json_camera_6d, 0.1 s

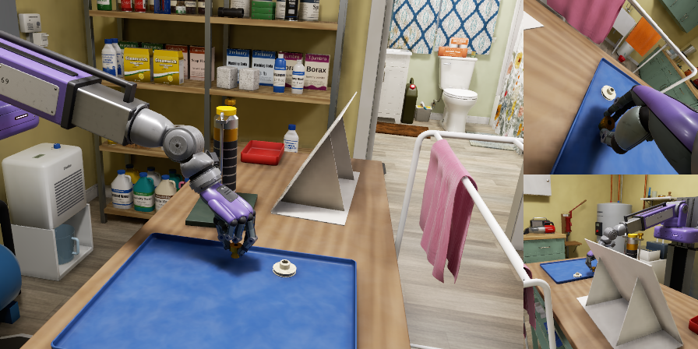R -54 144 939, -5 94 35, 91 18 -37, 20, tips 15 30 121, 24 66 123, 6 65 123, -8 29 64, -17 31 56. Base. Camera 503, 5 -94 -34
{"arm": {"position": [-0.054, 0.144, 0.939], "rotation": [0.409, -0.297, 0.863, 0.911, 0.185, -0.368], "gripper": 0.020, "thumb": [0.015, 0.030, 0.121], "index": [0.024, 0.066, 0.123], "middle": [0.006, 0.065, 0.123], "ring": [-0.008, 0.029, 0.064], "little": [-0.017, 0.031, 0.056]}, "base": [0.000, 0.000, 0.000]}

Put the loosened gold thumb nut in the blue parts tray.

{"arm": {"position": [-0.054, 0.150, 0.942], "rotation": [0.409, -0.297, 0.863, 0.911, 0.185, -0.368], "gripper": 0.005, "thumb": [0.014, 0.043, 0.117], "index": [0.023, 0.061, 0.122], "middle": [0.006, 0.055, 0.119], "ring": [-0.008, 0.029, 0.064], "little": [-0.016, 0.031, 0.058]}, "base": [0.000, 0.000, 0.000]}
